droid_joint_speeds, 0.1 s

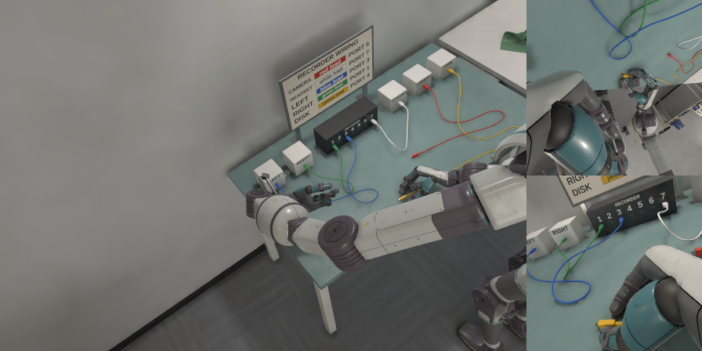R joints 5 18 -46 109 -14 -35 91, 451 152 16, 17 77 -61, 98 -21 -1, 10, tips 24 37 153, 24 79 155, 9 54 93. L joints 60 54 -71 52 142 -115 51, 537 425 216, -49 -77 41, 18 37 91, 11, tips 21 -36 153, 23 -80 155, 9 -54 93. Torso joints 553. Base. Camera -248 924 1560, 58 -21 -79, -55 -81 -19

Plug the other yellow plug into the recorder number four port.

[0.00, 0.00, 0.00, 0.00, 0.00, 0.01, 0.00, 0.92, 0.000, 0.000, 0.000, 0.000, 0.000, 0.000, 0.000, 0.000, 0.000, 0.00, 0.01, 0.00, 0.01, 0.00, 0.01, 0.00, 0.91, 0.000, 0.000, 0.000, 0.000, 0.000, 0.000, 0.000, 0.000, 0.000, -0.001, 0.000, 0.000, 0.00]
